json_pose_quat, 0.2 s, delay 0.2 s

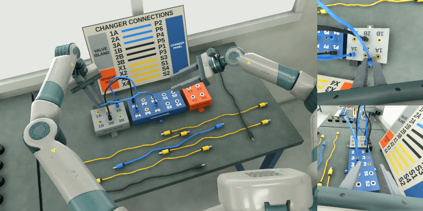R 718 -18 126, 15 87 -47, 99 -17 0, 50. L 733 293 77, -19 -24 -95, -27 94 -18, 13. Base. Camera -70 203 1053, 59 -11 -80, -24 -97 -4
{"right": {"position": [0.718, -0.018, 0.126], "rotation": [0.332, -0.657, -0.553, -0.391], "gripper": 0.050}, "left": {"position": [0.733, 0.293, 0.077], "rotation": [0.108, 0.129, -0.980, 0.106], "gripper": 0.013}, "base": [0.000, 0.000, 0.000]}

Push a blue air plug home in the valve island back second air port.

{"left": {"position": [0.727, 0.290, 0.103], "rotation": [0.189, 0.326, -0.905, 0.196], "gripper": 0.000}, "base": [0.000, 0.000, -0.001]}
